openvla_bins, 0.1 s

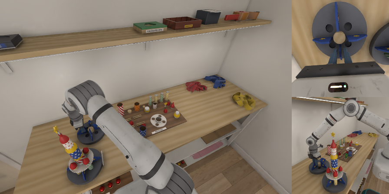R -436 224 857, 0 75 67, 40 61 -68, 19. Camera 1586, 0 -75 -66

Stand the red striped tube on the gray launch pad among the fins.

128 128 128 128 128 128 49
